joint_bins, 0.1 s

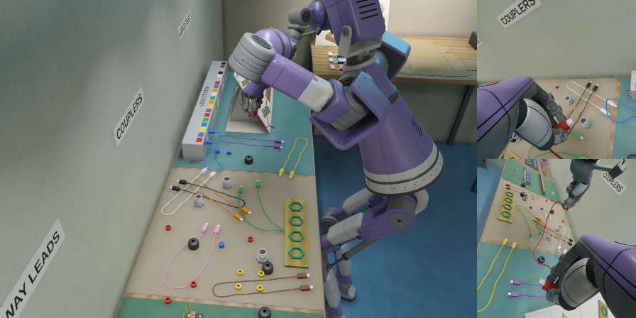R joints 138 71 -97 127 119 -62 -27, 371 -149 273, 1 0 -100, 17 99 0, 8, tips 15 34 124, 23 57 126, 6 58 126, -10 43 55. L joints 155 32 -110 134 101 -105 157, 370 150 273, 0 0 -100, -42 -91 0, 8, tips 16 -35 124, 24 -58 125, 6 -58 126, -11 -43 56. Torso joints 424. Base. Camera -115 1217 966, 36 -71 -60, -89 -45 -1

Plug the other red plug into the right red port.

128 128 128 128 128 128 128 0 128 128 128 128 128 128 128 128 128 128 128 128 128 128 128 128 128 128 128 0 128 128 128 128 128 128 128 128 128 128 128 128 128 126 131 129
